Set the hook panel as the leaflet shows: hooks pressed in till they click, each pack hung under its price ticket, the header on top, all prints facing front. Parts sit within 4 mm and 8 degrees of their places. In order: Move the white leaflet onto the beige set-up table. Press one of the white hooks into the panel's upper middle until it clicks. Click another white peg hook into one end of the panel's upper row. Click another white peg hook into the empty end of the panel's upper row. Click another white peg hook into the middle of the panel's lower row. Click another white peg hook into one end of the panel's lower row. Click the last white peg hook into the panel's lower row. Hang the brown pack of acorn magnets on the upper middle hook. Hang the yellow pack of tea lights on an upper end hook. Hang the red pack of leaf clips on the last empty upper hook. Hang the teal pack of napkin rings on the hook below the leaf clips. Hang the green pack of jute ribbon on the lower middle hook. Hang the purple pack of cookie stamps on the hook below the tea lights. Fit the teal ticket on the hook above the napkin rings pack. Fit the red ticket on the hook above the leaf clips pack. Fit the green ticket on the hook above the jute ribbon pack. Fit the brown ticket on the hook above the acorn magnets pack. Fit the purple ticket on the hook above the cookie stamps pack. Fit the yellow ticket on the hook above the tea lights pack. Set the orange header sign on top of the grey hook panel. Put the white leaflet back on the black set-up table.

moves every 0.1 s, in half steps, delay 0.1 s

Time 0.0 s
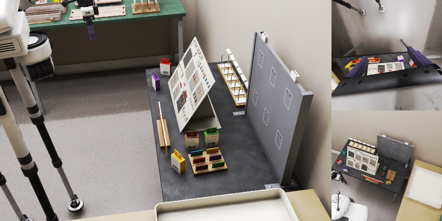C539 R413662589501600501474500597110e328632597

hold
B503501500
B510505500
B521511500
B532517500
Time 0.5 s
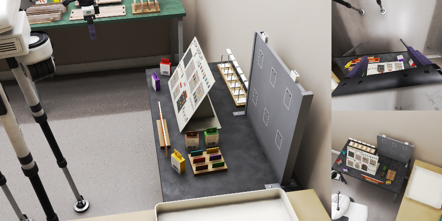C539 R416661591501600501474499597110e331632600

B541522500
B549527500
B555530500
B560532500
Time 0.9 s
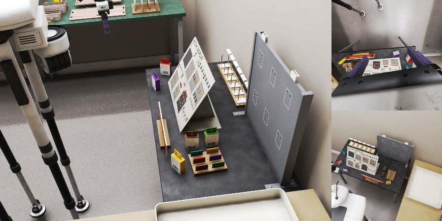C539 R432661606501600501474500597110e346632614

B562533500
B562533500
B561532500
B558531500
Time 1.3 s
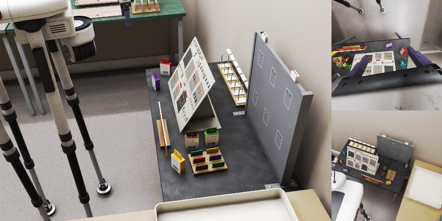C539 R453662626501600500474500597110e367632634

B552528500
B545524500
B536519500
B527515500
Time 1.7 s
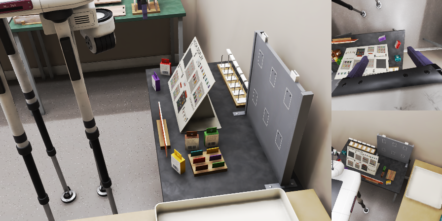C539 R469662641500600500474500597110e383632649

B516509500
hold
hold
hold
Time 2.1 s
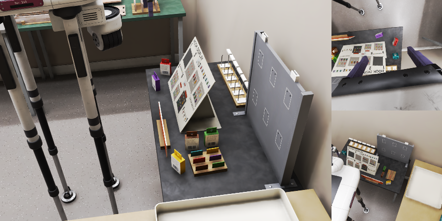C539 R472662644501600500474500597110e386632652

hold
hold
hold
hold
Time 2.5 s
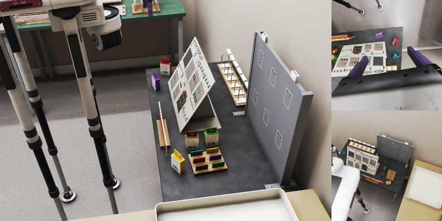C539 R472662643501600501474500597110e386632652

R505502497499496502460
R513506494499490504460
R526510485499482508460
R539514479498474512500
R547516473497468516460e570464519
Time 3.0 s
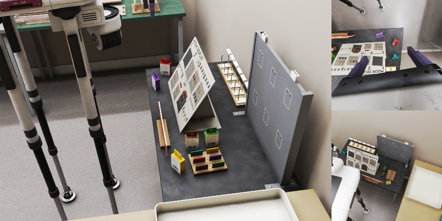C539 R475663642497600500466499594100e392627653

R552518471497466516460e582482527
R552518471497466516461e587496531
R552520469497464516500e588502527
R552520469496464518500e587502523
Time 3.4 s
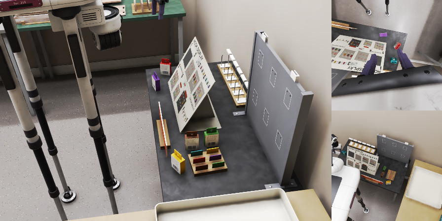C539 R486667636486599495445496583043e409624659

R552520469496464518500e585504518
R552520469496464518500e581508516
R553520467494466517500
R553520467494466517500
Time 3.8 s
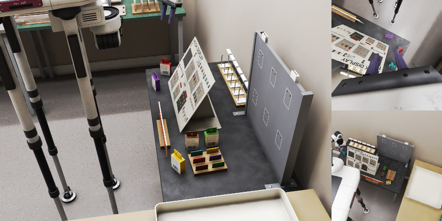C539 R497671629475596487426490567040e427625662

R552522469497464516500
R551522468496464518500
R551522466494466517500
R553522467492466516500
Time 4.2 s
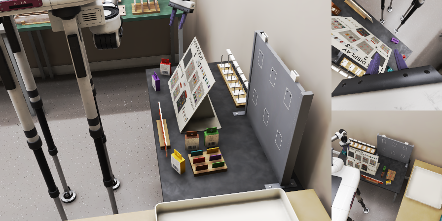C539 R507675623468592477414482547040e441624661

R553522467492466516500
R554522465492466516500e558508492
R552524465494466517500
R554524465494464519500
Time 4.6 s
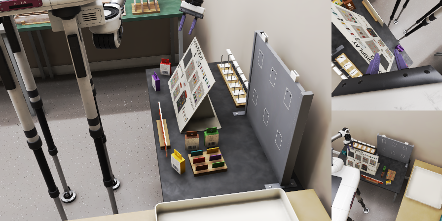C539 R518680616464586464408473527040e453626659

R554524465492464518500
R554526465490466518500
R552526465491466516500
R552526465491468516500
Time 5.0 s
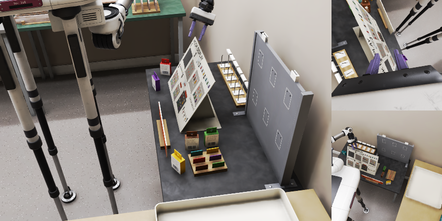C539 R529685609463578450408461507040e464632658

R547528465491470516500
R534532463492476512500e527522494
R517536461495482509500
R503532467
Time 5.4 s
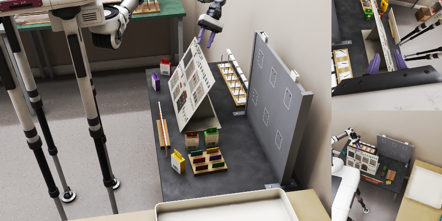C539 R537691602467571438413452492040e470637657

R496524475499496502500
R496514488
hold
hold
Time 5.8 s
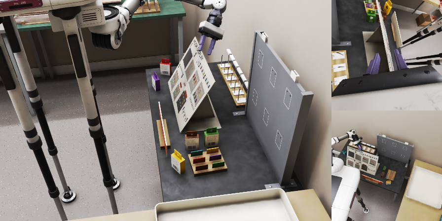C539 R537695597467571437414451490040e470638657

R500500500
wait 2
R496506494
R494514487498498499500
R490522480
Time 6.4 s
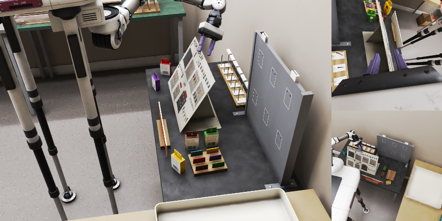C539 R536696596468570437414451489040e470639658

R487526475
R486530472501500498500
R486530472
R487524477
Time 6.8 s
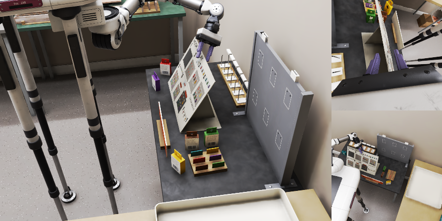C539 R534702591469571437413451489040e469641658

R491518482
R495510490
R499504497
hold
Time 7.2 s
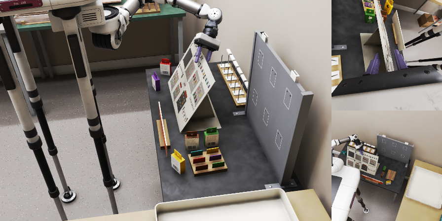C539 R532704588469571436413452489040e469642659

R499500502500500500460
R500500500
hold
hold
hold
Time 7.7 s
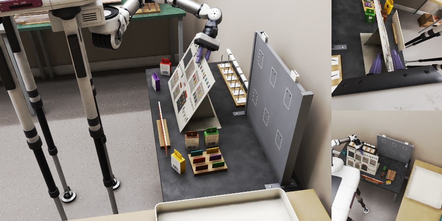C539 R532704589469571436413452489012e469642659

hold
hold
hold
R500486500
R500470500e497480497
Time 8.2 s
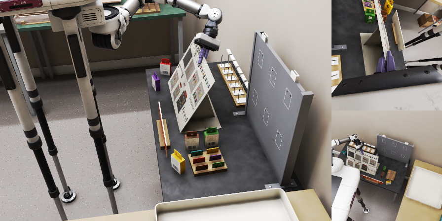C539 R533704589469571436413452489003e469642659

R499444497e491464495
R496426494499498502500
R489414484
R480410472501496504500e477466499
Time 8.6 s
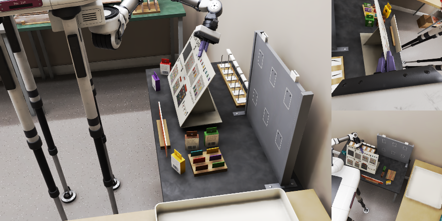C539 R531691587469571436413451488003e467634658

R468410456501494504500e476478503
R459412444501492504500e476496509
R451416437501490504500e477492507
R449418432500490506500e484496505
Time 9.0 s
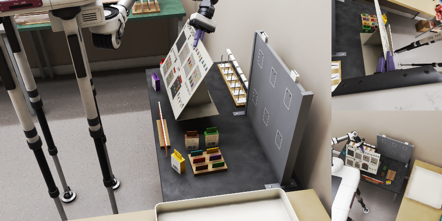C539 R524673577471571436416449482003e462631658

R449418432500490506500e487488500
R449418430500490506500e496494499
R449418430500490506500e503486492
R450418429499492508500e515494492
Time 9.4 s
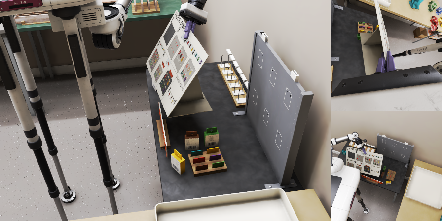C539 R513657562473570434419446476003e460629658

R451420427501494511500e524486485
R452422423498496512500e540494480
R451426418497500516500e551492473
R453430413496504520500e570502466
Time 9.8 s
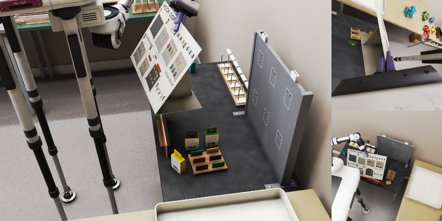C539 R503641547470568433425440473003e467626654

R458438410494508525500e580500455
R463446408491512528500e583498446
R473460415487518532500e583504441
R481474424487518538500
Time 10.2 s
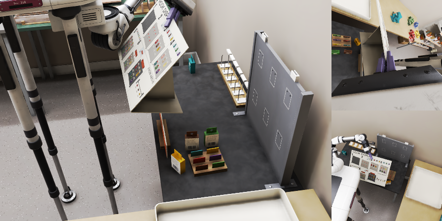C539 R496630529453558433433427484004e484626644

R491490438489518540500
R499500447490520537500
R504508455489522534500
R506514462489524534500
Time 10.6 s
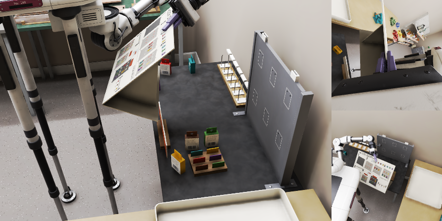C539 R495630517432538438450413502005e500635632

R511520468489526534500
R514524471491528533500
R515526473491528533500
R513526473489530532500
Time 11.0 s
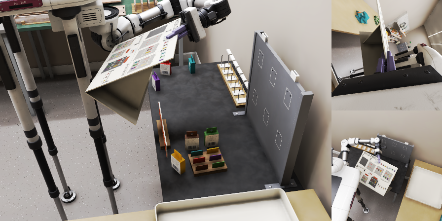C539 R498635511416517448470406517003e511650620

R513528466489530532500e540560418
R511532455488530530500e539558410
R508536439487526525500
R500538424484522522500
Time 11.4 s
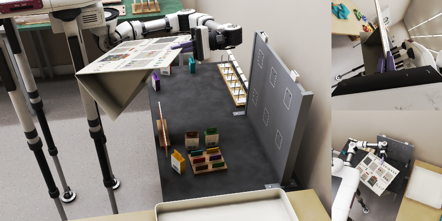C539 R501641502406496467494405530003e519662601

R490546410489516515500
R480544401491510508500
R471540398496504499500
R463538395498500493500e501496410
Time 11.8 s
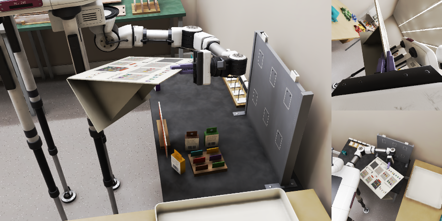C539 R498650483403490477501407537003e521670579

R458534393501494485500
R454532392502488482500
R451530393505484478500
R451530395506482475500
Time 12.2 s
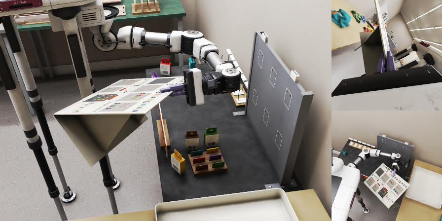C539 R489657461405503470486408536003e520666565

R448526396508480471500
R446524396506478470500
R446522398506478470500
R449522399508478469500e478434444
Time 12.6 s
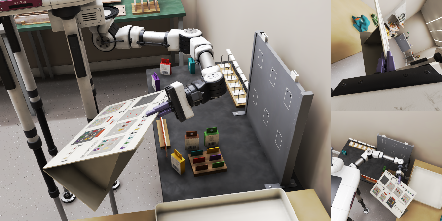C539 R478663439413524457462412528003e518657554

R451522401508478469500
R453520402506476468500
R453520402506476468500
R453520402507476466500
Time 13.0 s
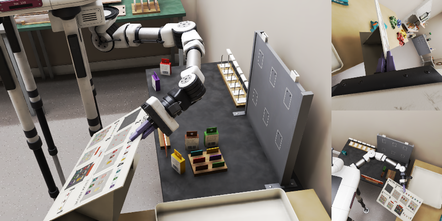C539 R468668419429545446439423516003e512643541

R453520402509478467500
R453518402506476468500
R456516403506476468500
R457516408504478470500
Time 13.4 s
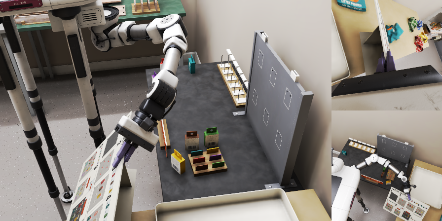C539 R458673399451563439421439500003e497630524

R465522423504482474500
R475532443502486482500e442498447
R489536469501490490500e473514468
R498530487
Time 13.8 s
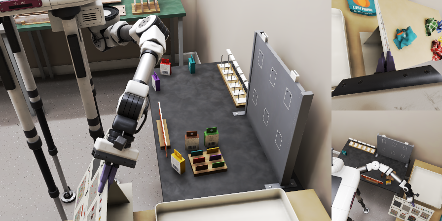C539 R451680387467570437413451491003e484628513

R501518498
R502504501500500500500
hold
hold
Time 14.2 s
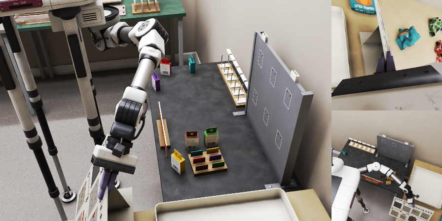C539 R452682386468571437413451490003e484629512

R500498500
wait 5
R500500500497500501500
R500502500496500501500
R500506500494498500500
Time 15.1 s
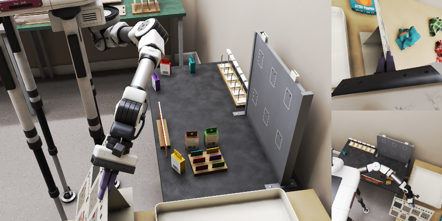C539 R452682386468570436413451490003e484630512

R501506503494496500500
R502508501492496497500
R501508498492496497500
R499508496493498496500
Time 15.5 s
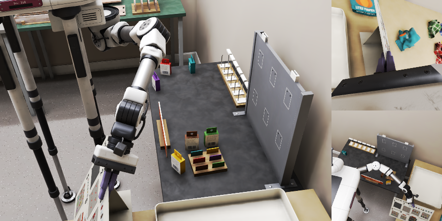C539 R452683387468568434414450490003e485629513

hold
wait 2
R499504497
R499502497495500496537
hold
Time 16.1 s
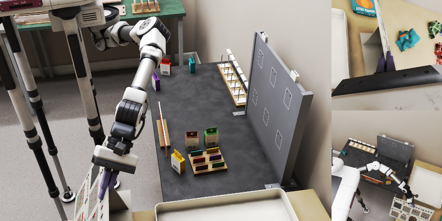C539 R452683386469568433414450490003e485629513

R501502496495498496500
hold
hold
hold
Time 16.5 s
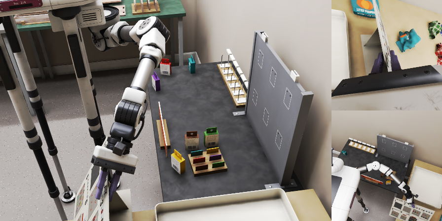C539 R452683386470567432413451490034e485628513

hold
hold
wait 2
R503490509
R508480520
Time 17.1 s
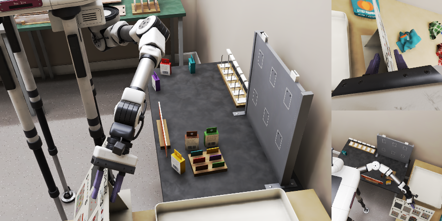C539 R452683386470567432413452491040e485627514

R516464535e530484535
R520458547e544490546
R527454558e551492557
R531458565502502501497e553498562
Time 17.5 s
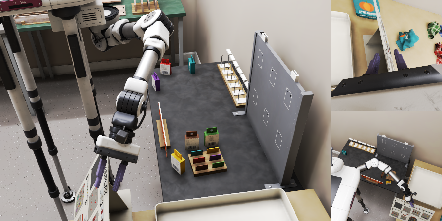C539 R455676394470567432413452490040e492624523

R542478577504502499497e563514570
R551500589506502500497e571530578
R556518597508502501500e566528585
R559522600510502501500
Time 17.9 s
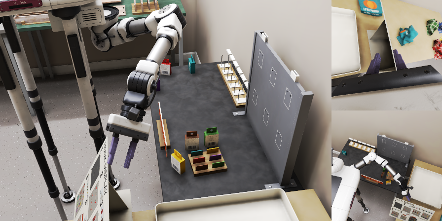C539 R464672410470568433413452490037e505627539

R559524602510504501500
R559528602510504501500
R559528602508504501500
R559528602510502501500
